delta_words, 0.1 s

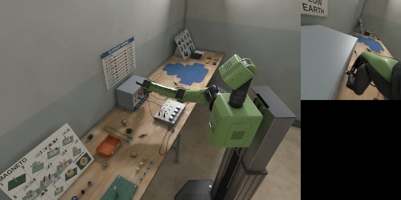R -49 970 1363, -25 95 18, 49 -4 87, 0, tips 18 36 105, 19 56 107, 6 45 63, -10 43 56. Base. Camera 1059, -1 61 79, 100 1 0

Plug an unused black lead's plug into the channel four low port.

R left 2 up 2 away 3 tipaway 0 open 1t505517490i503484489m500500500r500500500 B500500500
